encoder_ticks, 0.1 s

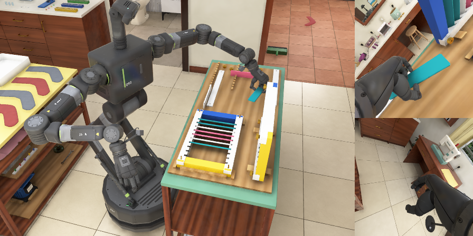R joints 62 77 -64 118 50 -73 66, 454 -389 141, 0 0 -100, 93 -37 0, 50, tips 15 14 124, 24 79 126, 6 80 126, -10 40 66, -21 39 59. L joints 73 79 -80 81 82 -44 10, 502 550 106, 0 0 -100, -100 -10 0, 23, tips 17 -20 107, 17 -72 108, 6 -45 63, -10 -42 56, -22 -42 51. Torso joints 295. Base. Camera 1181 -907 1171, -52 58 -63, 76 65 -3
2758,2927,1320,3387,2612,1218,2800,50,15,14,124,24,79,126,6,80,126,-10,40,66,-21,39,59,2877,2951,1137,2967,2981,1551,2160,23,17,-20,107,17,-72,108,6,-45,63,-10,-42,56,-22,-42,51,295,0,0,2048

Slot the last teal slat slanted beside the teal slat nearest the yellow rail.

2757,2929,1321,3396,2610,1227,2787,43,15,20,124,24,72,126,6,74,126,-10,40,66,-21,39,59,2882,2959,1144,2985,2980,1546,2158,8,17,-27,105,18,-66,106,6,-45,63,-10,-41,57,-21,-41,51,295,0,0,2048
